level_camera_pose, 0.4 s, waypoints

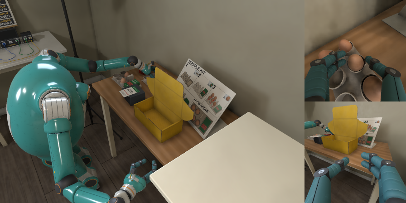R -20 805 576, 47 12 87, 88 -9 -46, 28, tips 0 -23 145, 12 22 147, -12 22 147. L 44 865 1379, 77 62 15, 2 21 -98, 47, tips 0 33 146, 12 -31 147, -12 -31 147. Base. Camera 916, 0 62 78, 100 0 0
R495701394547512587588491454028t500500500i500500500m500500500 L511716595577562515502521402047t500500500i500500500m500500500 B500500500

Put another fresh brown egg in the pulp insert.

L511716595577562515502521402032t500489500m500510500
